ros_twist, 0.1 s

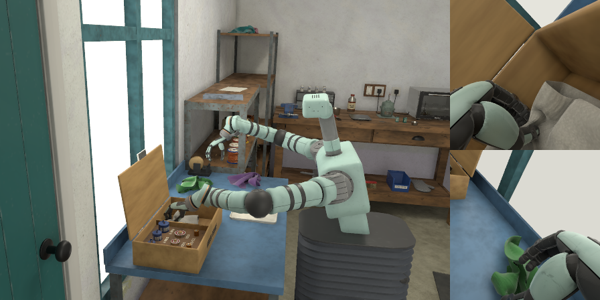R 635 -240 162, -9 24 -97, 94 34 0, 44, tips 12 11 105, 18 67 105, 3 67 106. L 721 203 26, 29 -3 -96, -95 9 -29, 4, tips 14 -35 102, 17 -50 104, 4 -52 104. Base. Camera 290 1589 758, 16 -95 -28, -98 -17 3

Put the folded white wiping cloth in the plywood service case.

right_twist: {linear: {x: 0.000, y: 0.000, z: 0.000}, angular: {x: 0.00, y: 0.00, z: 0.00}}
right_gripper: {position: 0.044}
right_thumb: {thumb_x: 0.000, thumb_y: 0.000, thumb_z: 0.000}
right_index: {index_x: 0.000, index_y: 0.000, index_z: 0.000}
right_middle: {middle_x: 0.000, middle_y: 0.000, middle_z: 0.000}
left_twist: {linear: {x: 0.000, y: 0.000, z: 0.000}, angular: {x: 0.00, y: 0.00, z: 0.00}}
left_gripper: {position: 0.028}
left_thumb: {thumb_x: -0.003, thumb_y: 0.026, thumb_z: 0.003}
left_index: {index_x: 0.000, index_y: 0.000, index_z: 0.000}
left_middle: {middle_x: 0.000, middle_y: 0.000, middle_z: 0.000}
cmd_vel: {linear: {x: 0.000, y: 0.000}, angular: {z: 0.00}}
